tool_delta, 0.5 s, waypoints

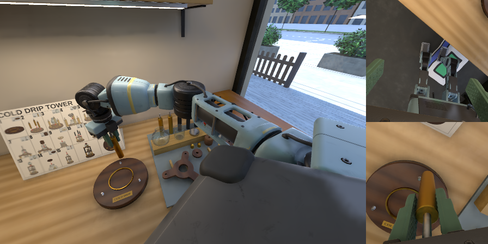R -291 403 384, 0 100 0, 46 0 89, 24. L -278 151 -62, 0 100 0, 64 0 77, 110. Base. Head -50 38. Camera 555, 0 62 79, 100 0 0

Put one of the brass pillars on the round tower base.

R496490504500500500490 L500500500500500500500 B500500500 E500499
